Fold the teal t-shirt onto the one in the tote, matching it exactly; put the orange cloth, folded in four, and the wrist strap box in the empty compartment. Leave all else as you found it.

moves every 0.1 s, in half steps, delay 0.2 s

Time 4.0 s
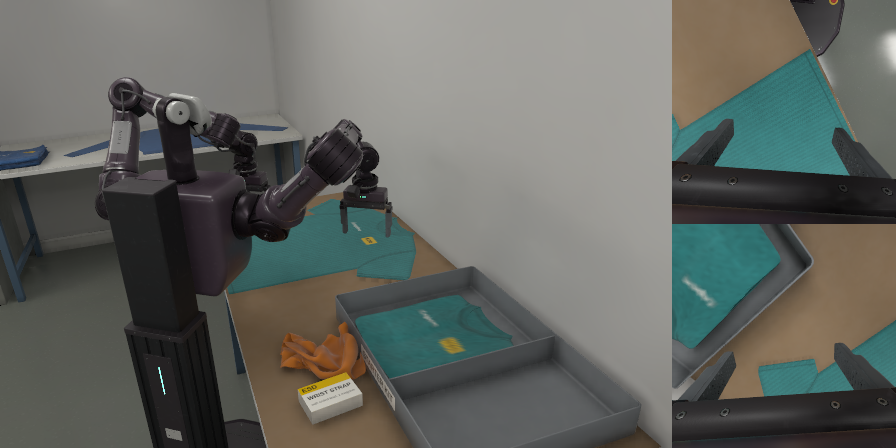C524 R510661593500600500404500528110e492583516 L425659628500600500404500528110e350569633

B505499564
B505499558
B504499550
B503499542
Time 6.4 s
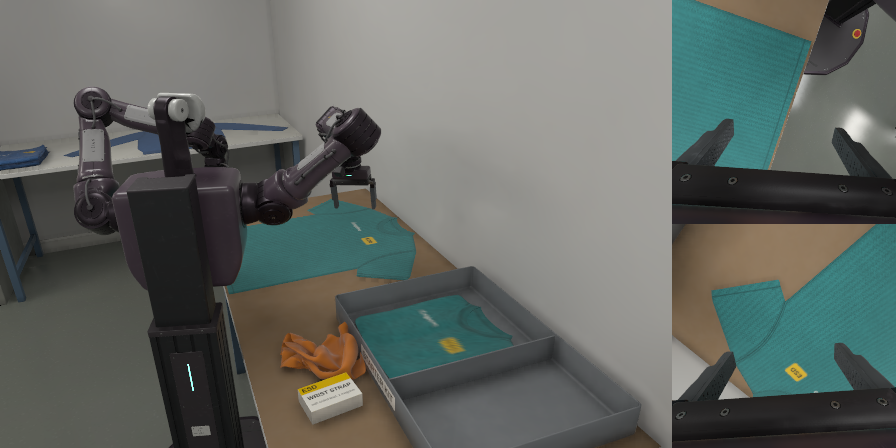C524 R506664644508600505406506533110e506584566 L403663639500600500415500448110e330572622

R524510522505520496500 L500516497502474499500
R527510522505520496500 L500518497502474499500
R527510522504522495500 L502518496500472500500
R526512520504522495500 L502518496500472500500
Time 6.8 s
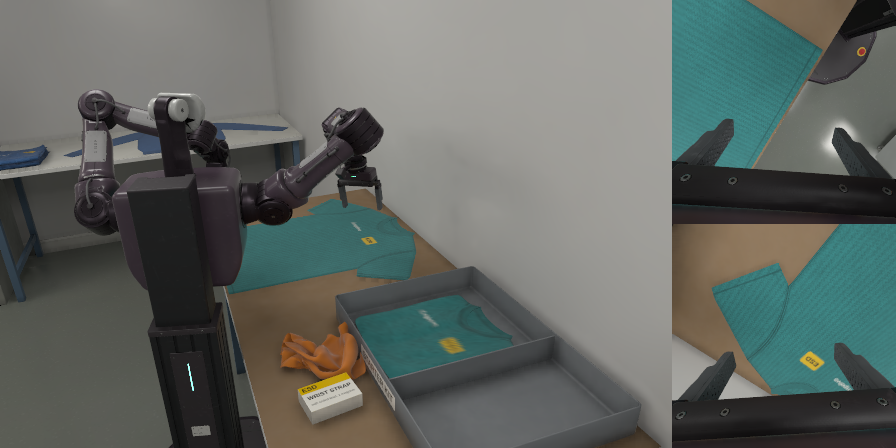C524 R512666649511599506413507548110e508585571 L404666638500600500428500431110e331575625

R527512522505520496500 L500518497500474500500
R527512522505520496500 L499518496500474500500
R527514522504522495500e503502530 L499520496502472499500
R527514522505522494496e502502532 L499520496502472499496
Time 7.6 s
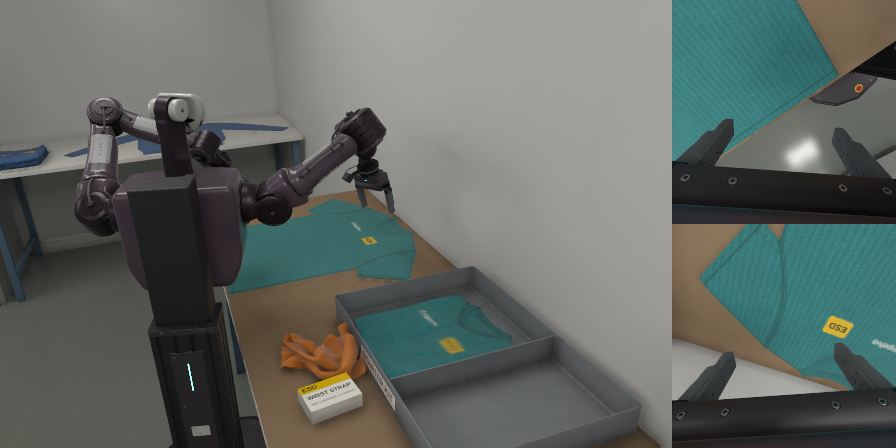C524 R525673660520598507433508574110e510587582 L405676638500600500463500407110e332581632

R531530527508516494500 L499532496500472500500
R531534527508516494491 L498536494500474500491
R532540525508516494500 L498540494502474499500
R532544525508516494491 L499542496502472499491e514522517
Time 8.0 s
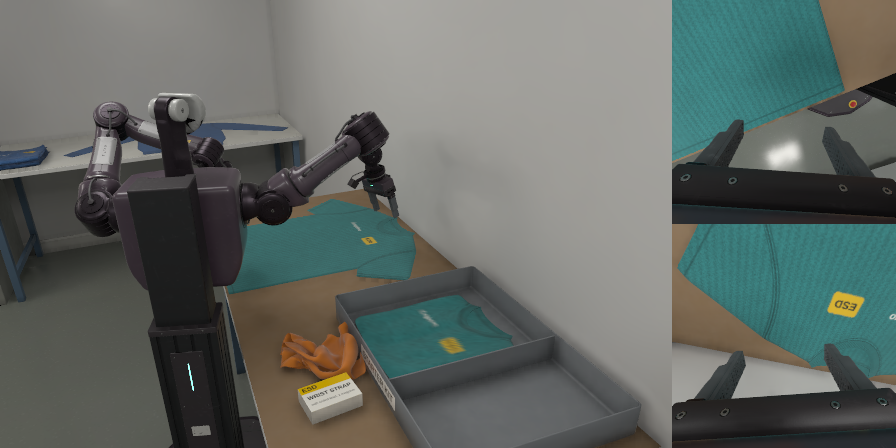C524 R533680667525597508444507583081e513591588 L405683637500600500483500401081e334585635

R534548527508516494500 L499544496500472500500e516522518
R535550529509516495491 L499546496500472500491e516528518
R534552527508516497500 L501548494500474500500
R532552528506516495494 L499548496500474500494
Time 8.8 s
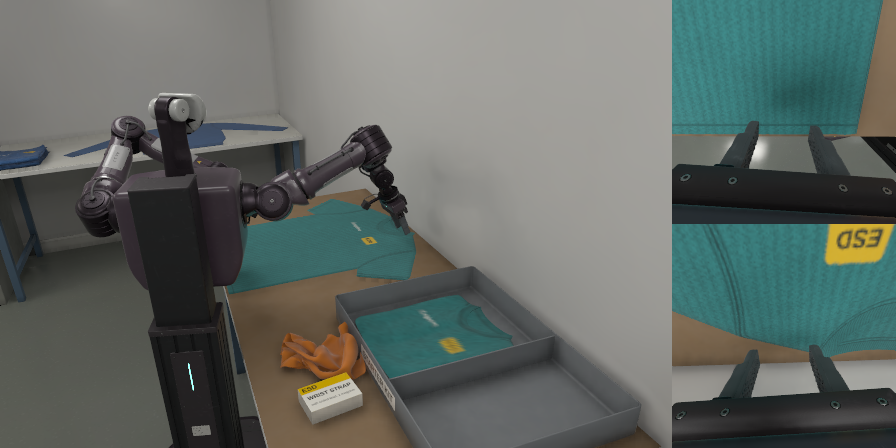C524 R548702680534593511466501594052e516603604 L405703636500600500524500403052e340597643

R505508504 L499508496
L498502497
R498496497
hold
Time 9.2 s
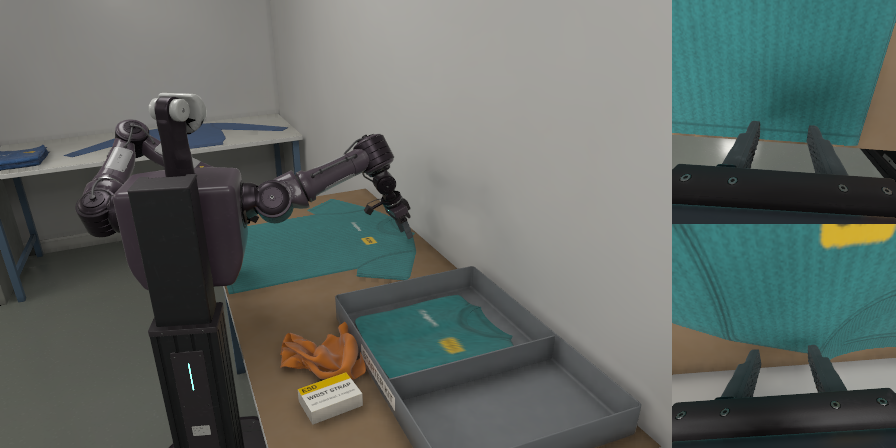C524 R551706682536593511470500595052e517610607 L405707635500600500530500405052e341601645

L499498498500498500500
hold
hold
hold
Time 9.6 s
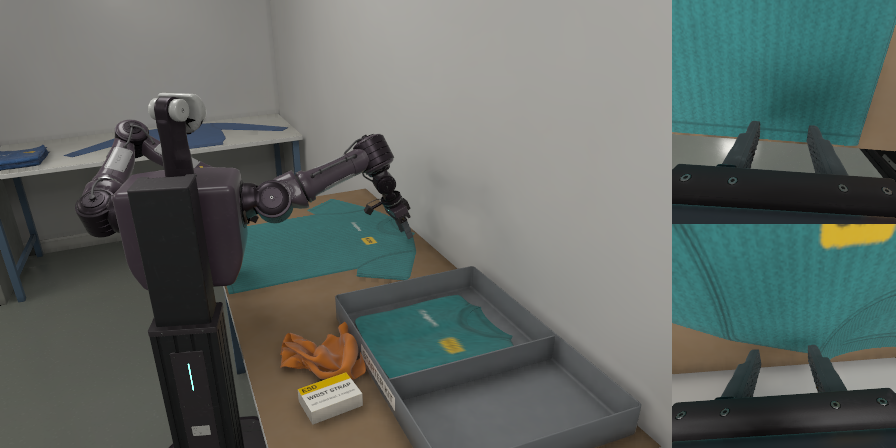C524 R551706682536593511470500595052e518610607 L405707635500600500531500405052e341601645

hold
R498496497
R495494496 L495498496
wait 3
R498506497 L500508500
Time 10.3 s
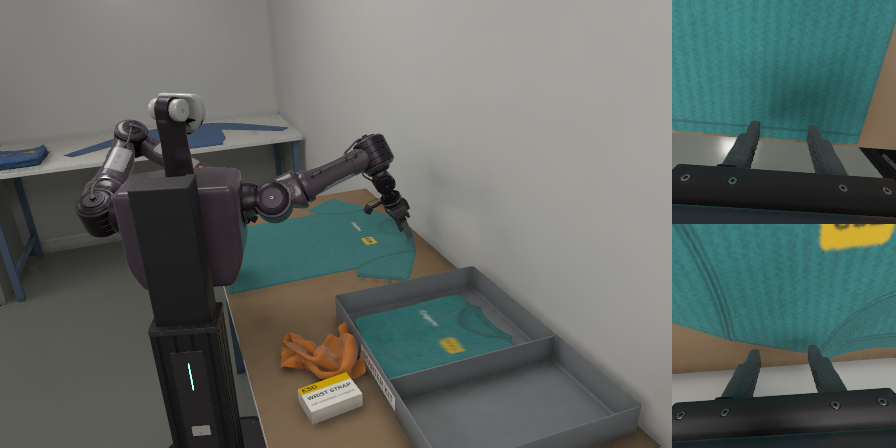C524 R550706681536593511470500595052e518610606 L405706635500600500531500405052e341601645

R496514498e502514509 L498516501
R497518500e503518508 L497520500
R497518500e500514510 L496520501
R494518499e499512511 L497520502
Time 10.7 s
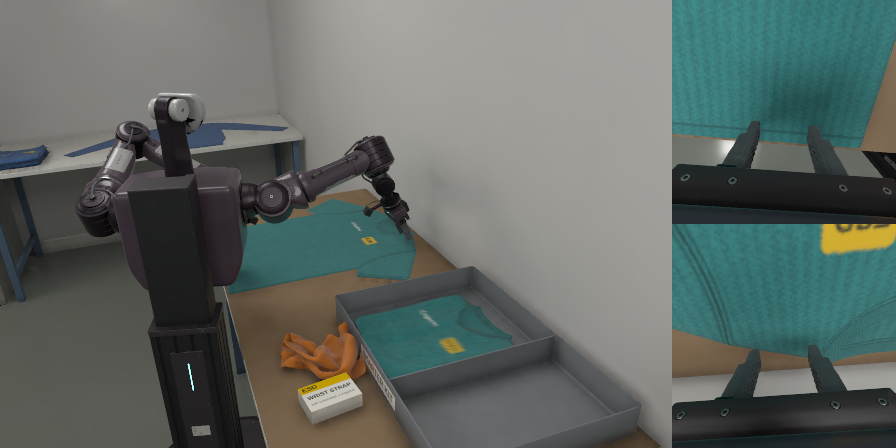C524 R550708682536593511470500595052e518611607 L405709635500600500531500405052e341602645

R494516499e499512511 L497518502500500497500
L497510500
hold
hold
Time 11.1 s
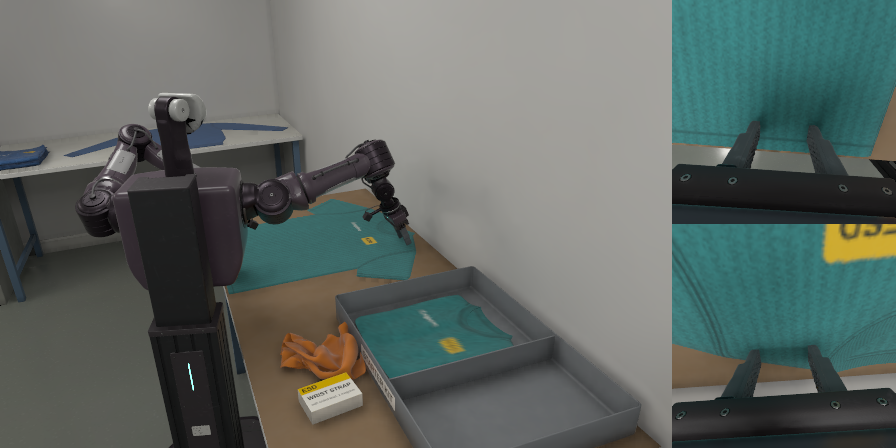C524 R549713682536593511470500595052e518614608 L405713636501600500531500405052e342604646

hold
hold
R499500498 L499500498
L499502498
R499500498
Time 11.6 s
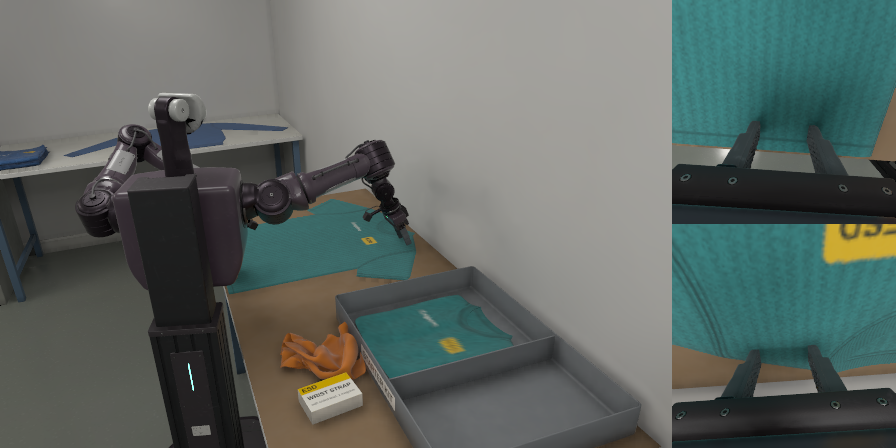C524 R549712682536593511470500595052e518614608 L405713636501600500530500405052e341605646

L499502498
R500498497
R500500497
L498502497
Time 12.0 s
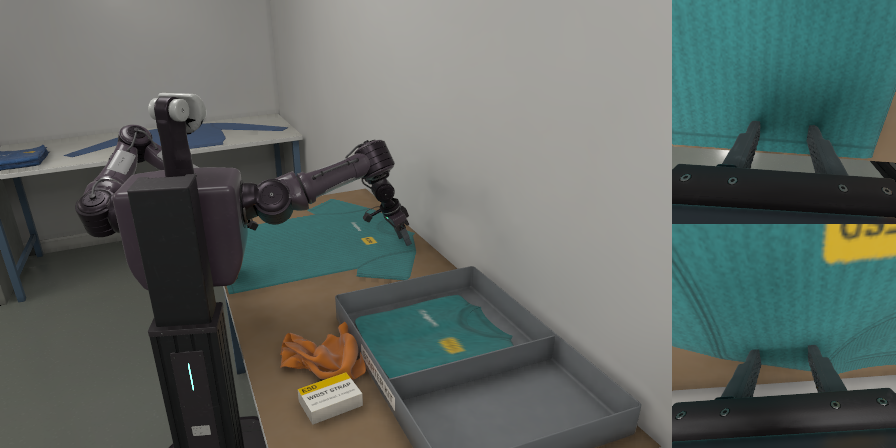C524 R549713682536593511470500595052e518614608 L405714636501600500530500405052e342605646

R498500497
R500502497
R500502497 L499500498
R500502497
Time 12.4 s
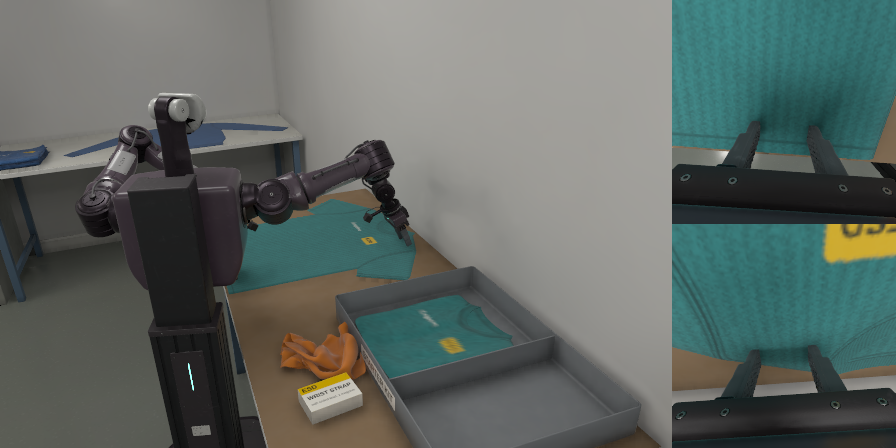C524 R550714682536593511470500595052e518614608 L405714636501600500530500405052e342605647

hold
hold
L499502498
hold
hold
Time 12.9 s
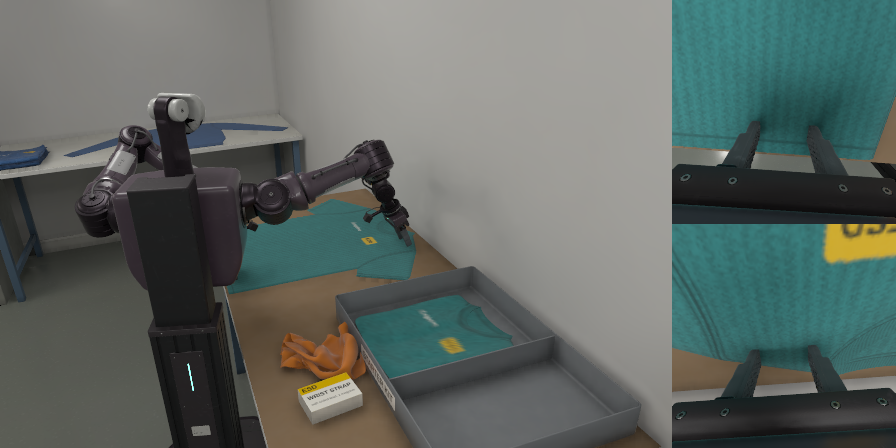C524 R550714682536593511469500595052e518614609 L405715636501600500530500405052e342605647

R500504497 L499502498
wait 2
R500502497
L499504498
R500502497500500500490 L499504498500500500490
R500504497500500500490 L499502498500500500490
R500504497500500500490 L499502498500500500490
R500502497
hold
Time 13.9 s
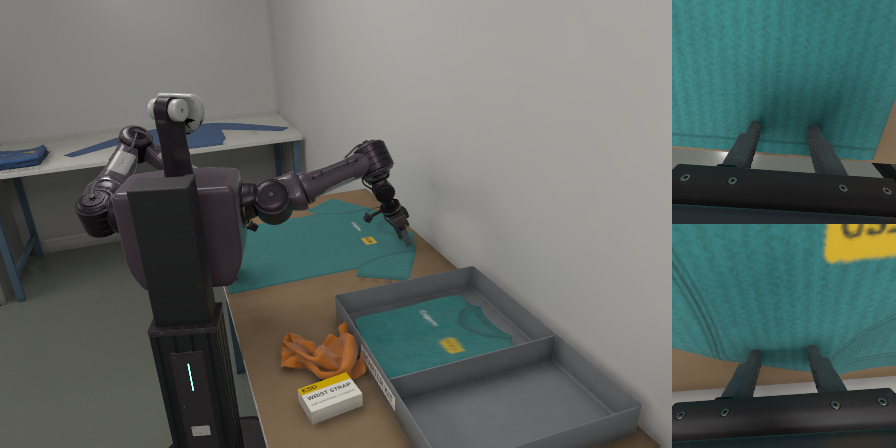C524 R550714682536593511469500595051e518614609 L405715636501600500530500405052e342605647

R501504494500502500503 L499502498500500500503
R501504494500502500495 L499502498500500500495
R501502494500500500490 L499504498500500500490
R501504494500500500490 L498502497500500500490
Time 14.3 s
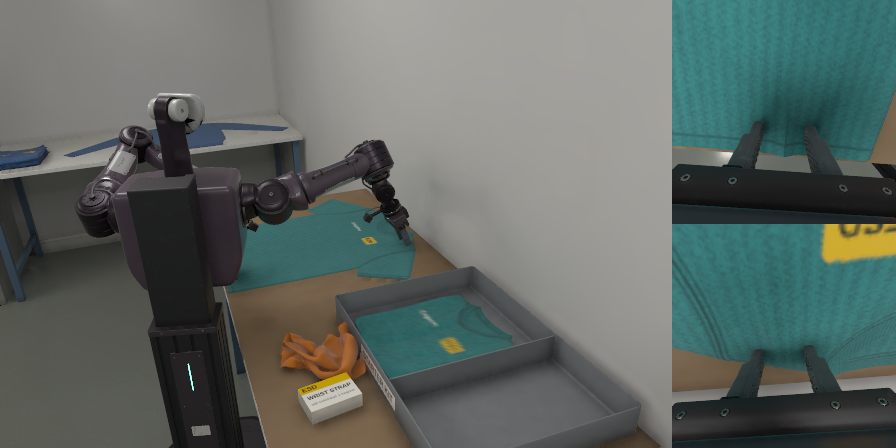C524 R550714683535593512470500595045e518614609 L405715636501600500531500405046e342605647

R502504496500500500490 L498502497500500500490
hold
R499504496499500498503 L499504498500500500503
R499504496499500498495 L499504498500500500495
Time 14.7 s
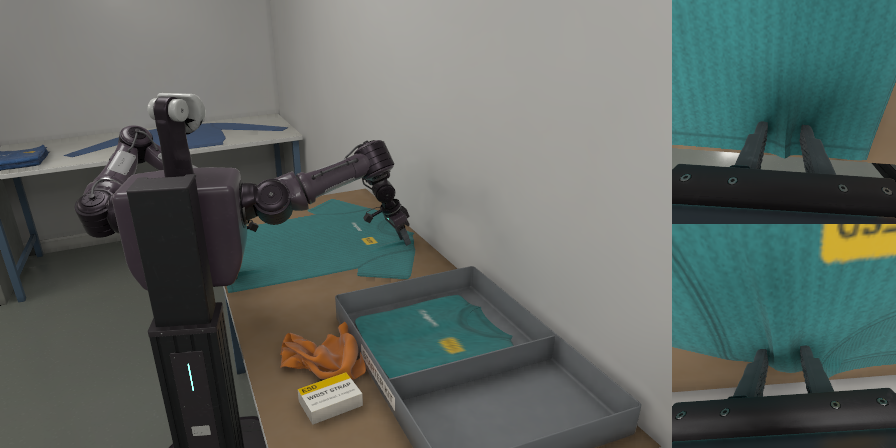C524 R550714683535593512470499595036e518615609 L405715636501600500530500405036e342605647

R501504494500500500490
R501504494500500500490 L499502498
R501504494500500500490
hold
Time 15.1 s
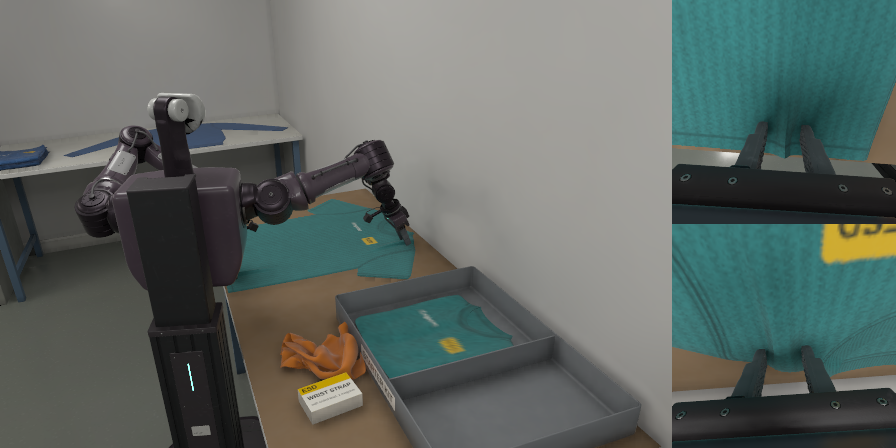C524 R550714683536593512469499595036e518615609 L405715636501600500530500405036e342606647

R499504496500500500504 L499504498
hold
hold
hold
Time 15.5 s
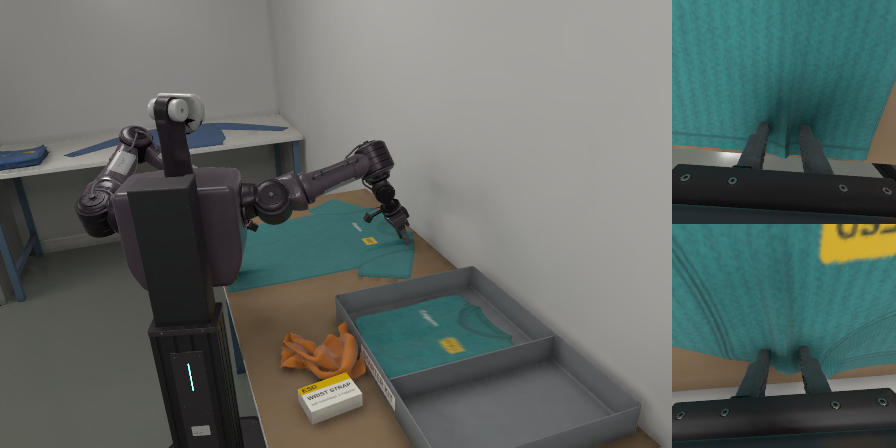C524 R550714683536593512469499595033e518615608 L405715636501600500531500405032e342606647

hold
R499506496498502501490 L498502497500502500492
R499504496498502501490
R499504496500500500490 L497504500
hold
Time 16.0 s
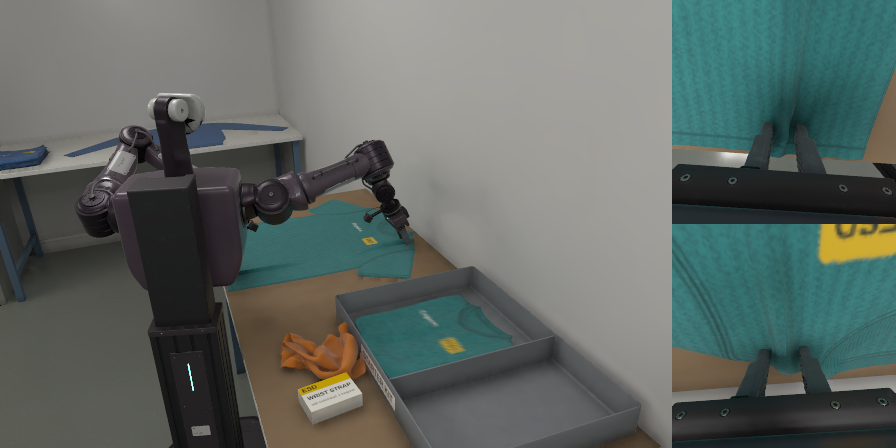C524 R550714683536593512470500595033e518615609 L405715636501600500530500405024e342605647

hold
R501504494500500500503
R501504494498500501495 L499504498500498500494
hold
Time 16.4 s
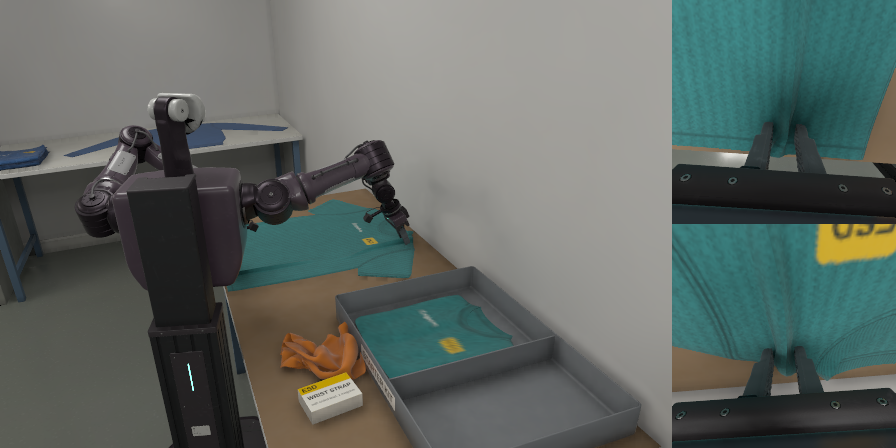C524 R550714683536593512470499595023e518615609 L405715636501600500530500404024e342605647

hold
hold
hold
R499506496
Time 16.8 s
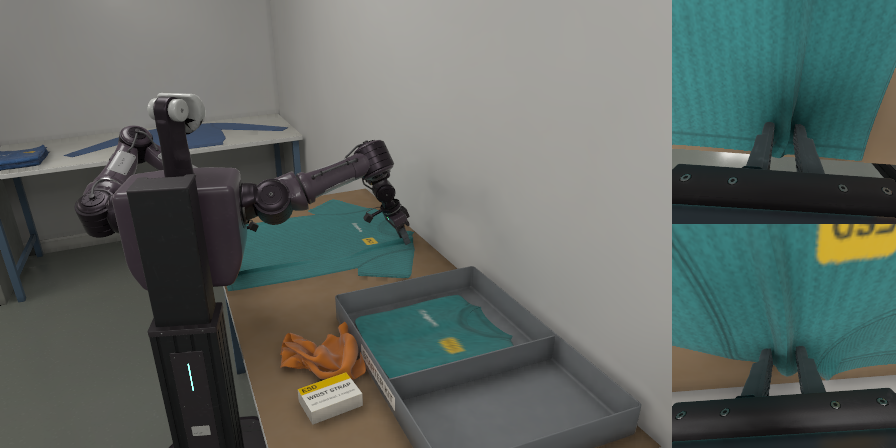C524 R550714683535593512470500595020e518615609 L405715636501600500530500405019e342606647

R499506496500500500492 L498502497500500500492
L498504497
R501504494
hold
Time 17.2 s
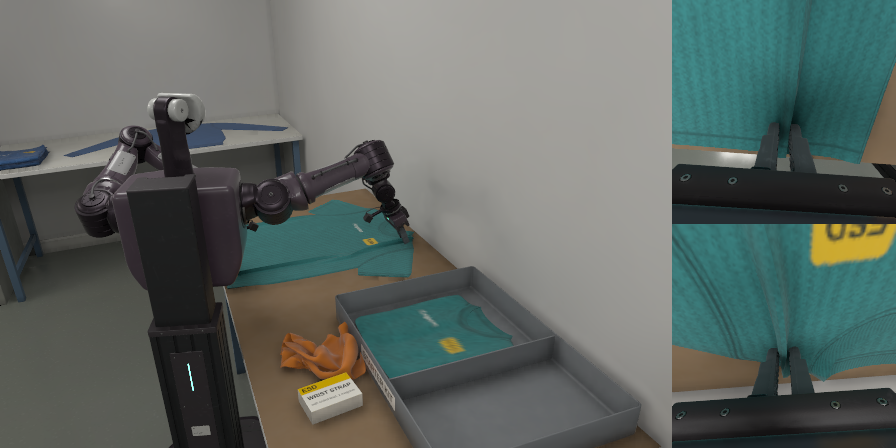C524 R550714683535593512469499595011e518615609 L405715636501600500530500405011e342605647

R501506494499500498496 L498504497500502500496
hold
L498504497498500501503
R499504493
L498504497500500500495
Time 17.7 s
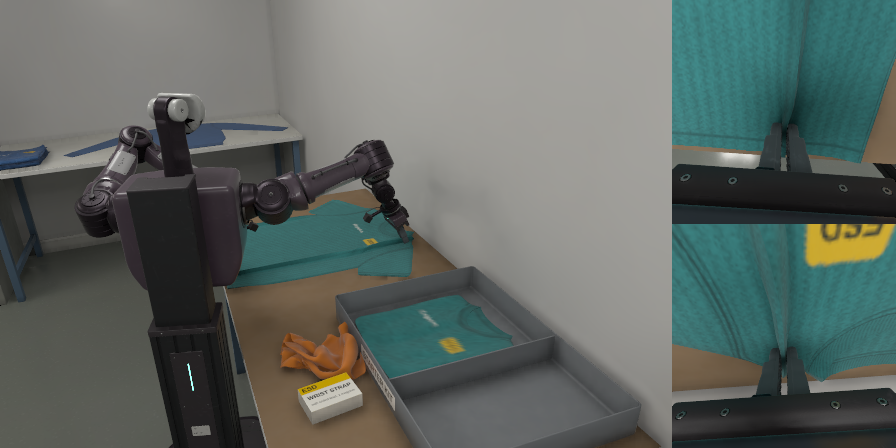C524 R550714683536593512469500595006e518615609 L405715636501600500530500405006e342605647

hold
hold
hold
hold
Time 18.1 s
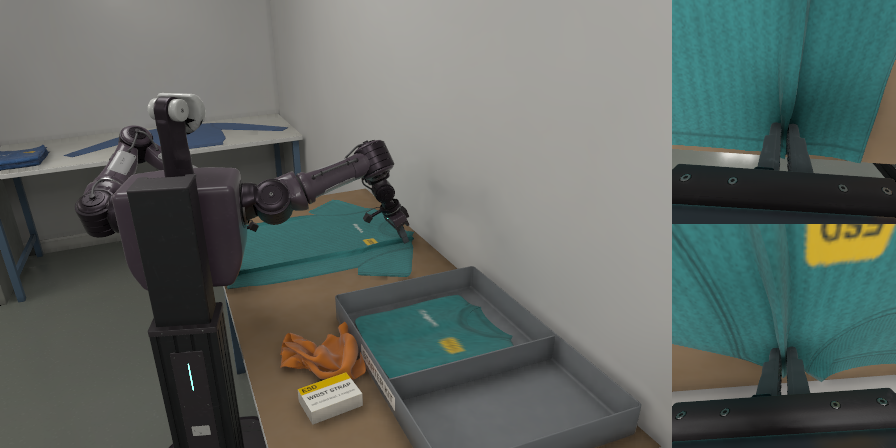C524 R550714683536593512469499595006e518615609 L405715636501600500530500405007e342605647

L498502497
R502506493
L498504497
R499504493
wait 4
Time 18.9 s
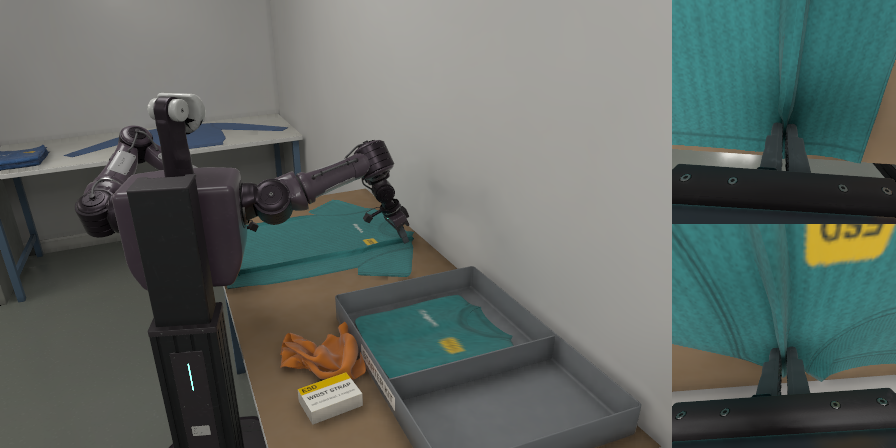C524 R550714683536593512469499595006e518615609 L405715636501600500530500405004e342605647

hold
hold
hold
L498502497
hold
L498504497
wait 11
L498502497
hold
L498504497
hold
hold
hold
hold
hold
hold
hold
hold
hold
hold
L498502497
hold
L498504497
hold
hold
hold
hold
hold
hold
hold
hold
hold
L498502497
hold
hold
hold
hold
hold
hold
hold
R499500496 L497498500
R499494498 L494492502
R498488501498502501495 L494486505
R498484504 L494484505500498500500
R498482504 L495486504
R495482504 L495488504
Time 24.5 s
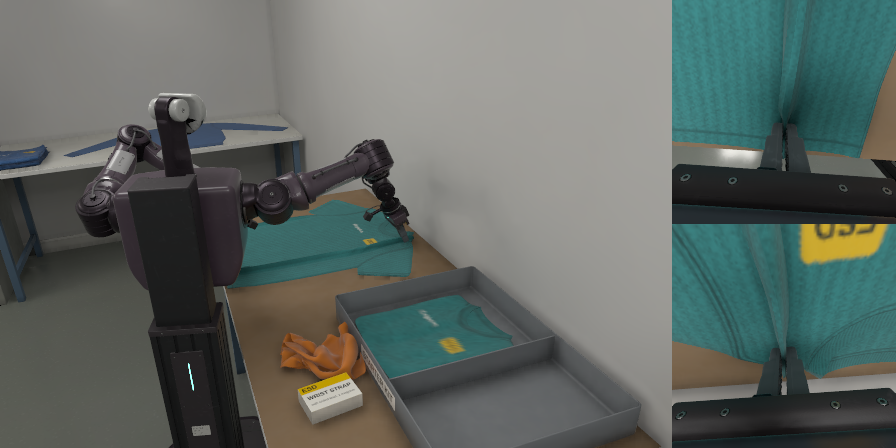C524 R550713684535593511470500595005e518614609 L404713637501600500530500405004e341605646

L497492502501500502500
R499496498
L499498498
hold
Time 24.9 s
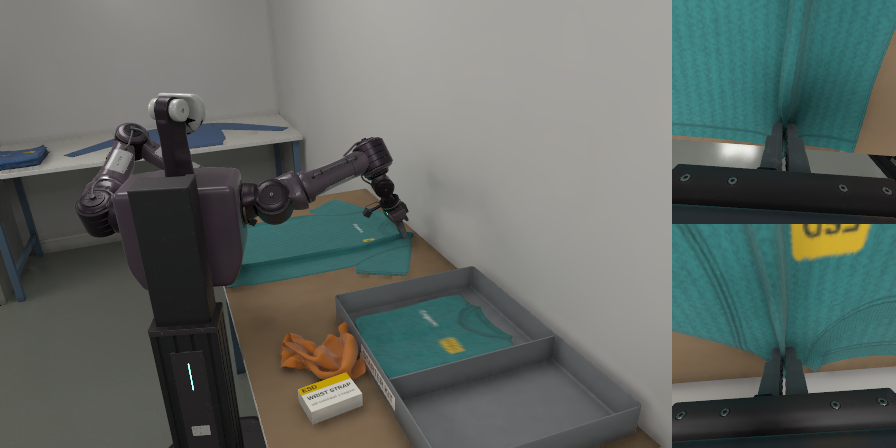C524 R549710685535593511470500595003e517613610 L404711638500600500531500405004e340603646

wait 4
R499496498
R497492502 L495494504
R495486509503500500500 L495488509
R491478517 L492480519
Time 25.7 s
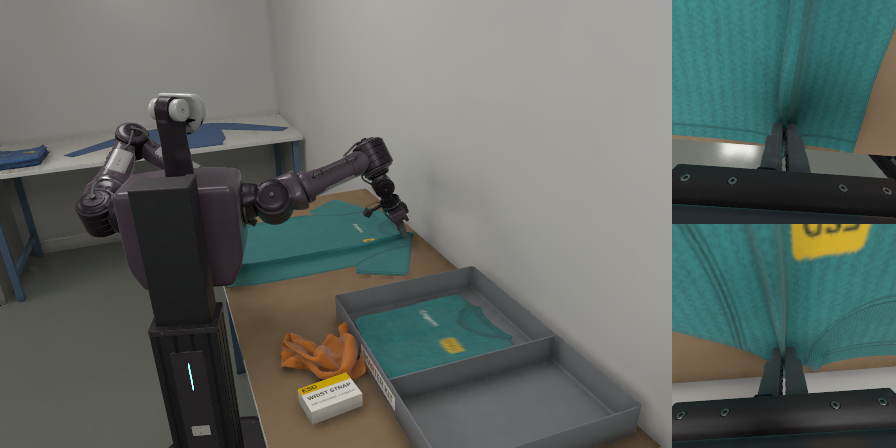C524 R550710685535593511470500595003e517613610 L404711638500600500531500405004e340603646

R490472523506500501500e496500511 L490474526501500502500
R488466530507500502500e496502511 L488468530503500500500
R489462534507500502500e491496515 L487462533504500502500
R485460537508498501500e489492519 L485460537504500502500
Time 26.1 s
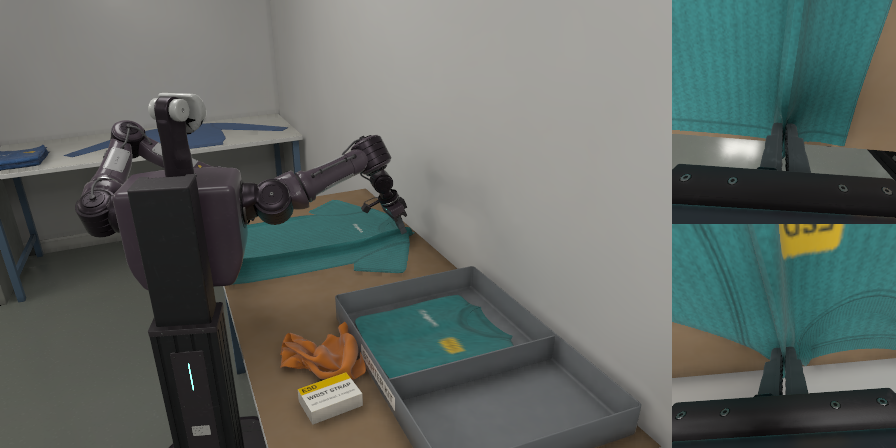C524 R548706689535593513470498595003e516612611 L402707643499600500531500405004e337601645

R485460537508500501500e489492519 L485462537503500500500
R485460537508500501500e489494519 L485462537503500500500
R485460537508500501500e488494520 L485460537504500502500
R487460535510500503500e488492520 L486460534
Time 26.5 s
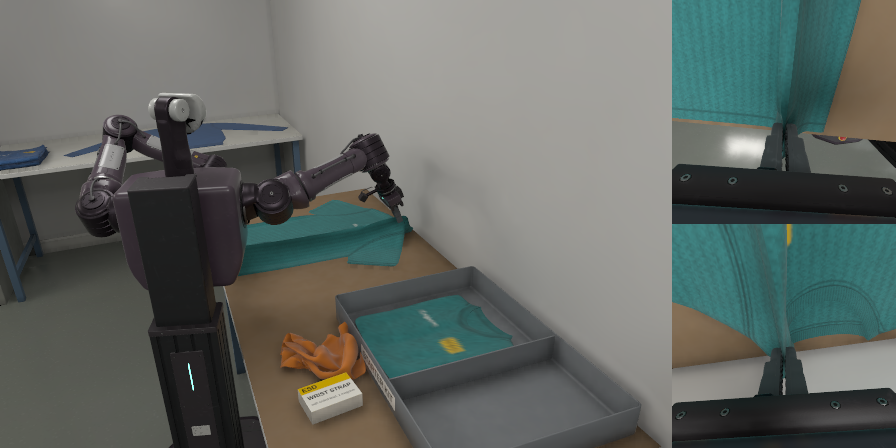C524 R546698697533593518470492595003e515611614 L400699651499600503531503405004e333596642

R487460535508500504500e486492521 L487460535503500500500
R487458535507498502500e484492525 L485462537504500502500
R487460535508500501500e483492524 L485462537504500502500
R485458537508500501500e483494524 L484460535504500502500
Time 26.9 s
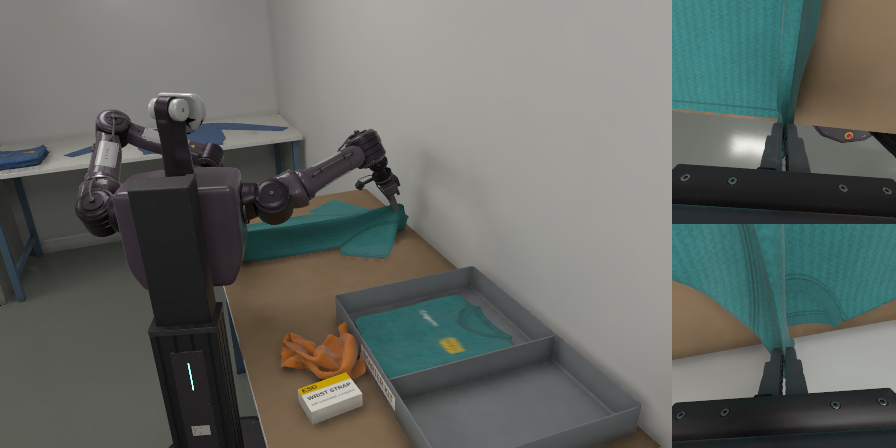C524 R543690706531592524470486594003e513609617 L397690659498600505531505405004e331591639

R485458537508500501500 L484460535506500501500
R487458535508500501500 L486460534
R487458535510500500500 L487460535504500502500
R487458535510500500500 L485460537504500502500
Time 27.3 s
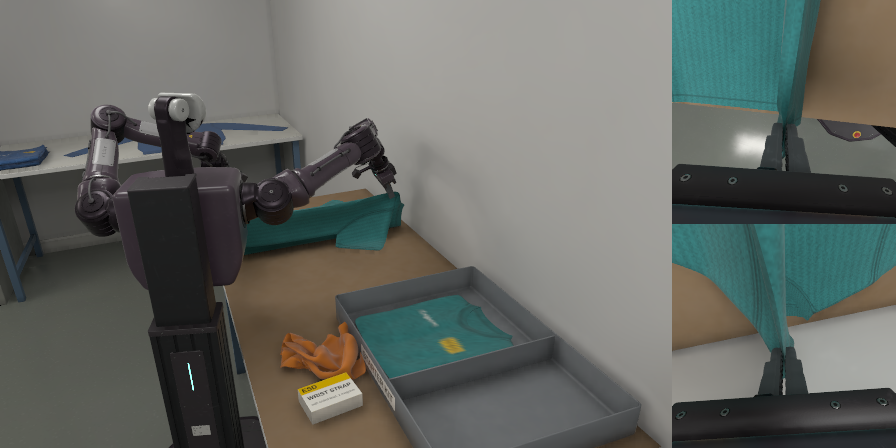C524 R540681714530591529470480593003e509607621 L394681668497600508530508405004e329587636

R486460534508500501500 L484460535506500501500
R486458534508500501500 L486460534
R486458534508500501500 L486460534504500502500
R487458535508502501500 L484460535504500502500
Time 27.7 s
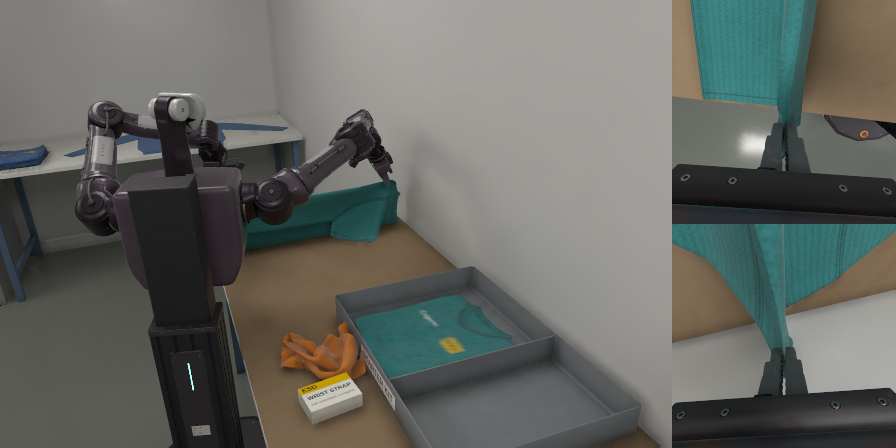C524 R538673723530589534470474592003e505604625 L391673676497599510530511405004e329584634

R487458535508502501500 L487460535504500502500
R486458534507500499500 L486460534504500502500
R487458533508500501500 L486460534506500501500
R488460530508500501500 L488464530506500501500
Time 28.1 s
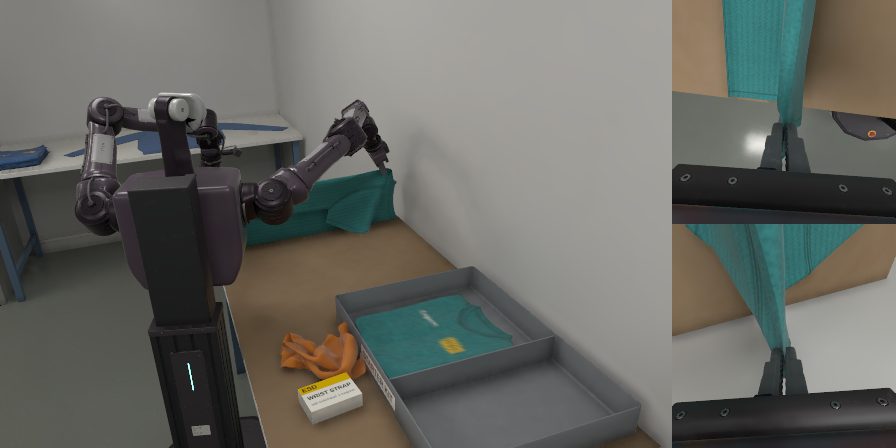C524 R535664731529587539471469591003e500602630 L389664685496599513530513406004e331581631

R488468524507500499500 L488470524
R492476516 L491476517
R495482509504500499500 L493482511503500500500
R495490504 L495492504
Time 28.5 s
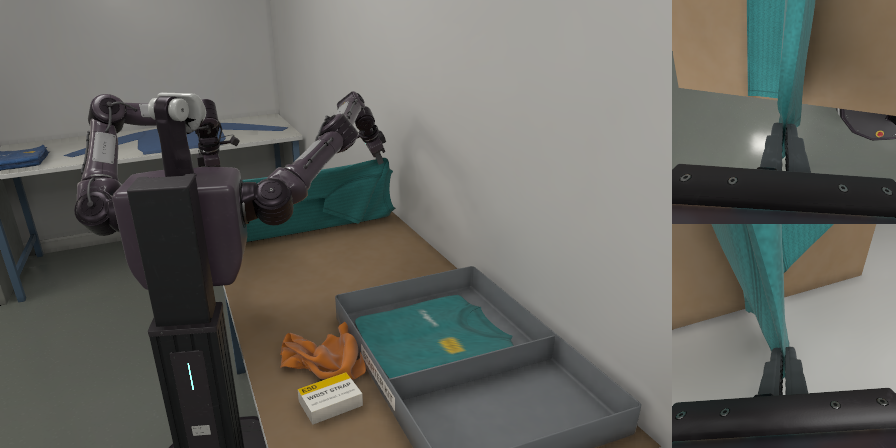C524 R533656738528585544472464589003e494601635 L386657692495599515530516406004e334579630

R498494497
hold
hold
hold
